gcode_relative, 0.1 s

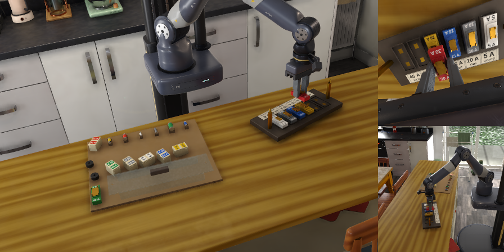R 509 320 94, 0 -1 -100, 26 -97 1, 25. Base. Camera 1523 -341 823, -79 20 -58, 30 95 -9

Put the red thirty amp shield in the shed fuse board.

G91 G1 X0.9 Y15.6 Z-3.2 A0.0 B0.0 C0.0 S0.1
